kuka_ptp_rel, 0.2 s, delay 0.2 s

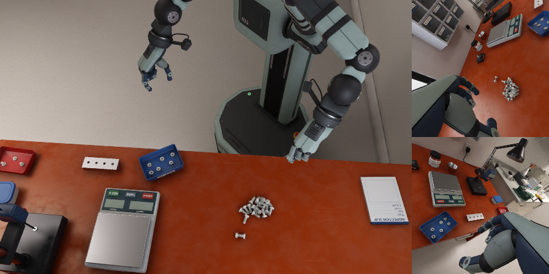R joints 137 -3 67 72 68 -21 2, 545 48 269, -5 20 -98, 98 -18 -9, 34, tips 13 7 105, 13 71 105, 5 37 62, -9 33 55. L joints 148 -3 -79 115 -67 -14 -17, 389 454 228, -1 0 -100, -99 -14 1, 32, tips 13 -8 94, 13 -69 94, 5 -37 62, -9 -34 56. Torso joints 620. Camera 801 651 1006, -28 -43 -86, -78 63 -6

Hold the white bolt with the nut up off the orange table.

R: PTP_REL {A1 -1.89, A2 3.27, A3 2.24, A4 2.45, A5 -0.16, A6 1.63, A7 7.09}
R: GRIP(15.0)
R: SET_thumb({thumb_x 0.0, thumb_y 3.8, thumb_z 0.0})
L: PTP_REL {A1 -3.78, A2 -0.67, A3 3.60, A4 -2.66, A5 4.21, A6 3.56, A7 7.34}
L: GRIP(18.0)
L: SET_index({index_x 0.6, index_y 1.0, index_z 0.4})
